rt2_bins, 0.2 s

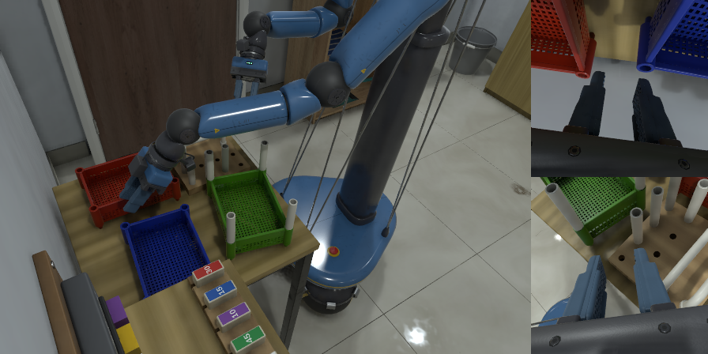R 395 -37 916, 44 63 -64, 82 -57 0, 31. L 752 127 860, 64 -1 -77, 2 100 0, 31. Base. Camera 790 786 1582, -35 -60 -72, -89 45 6

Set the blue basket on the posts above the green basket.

0 128 128 128 128 128 128 172 112 138 127 128 128 128 172 128 128 128
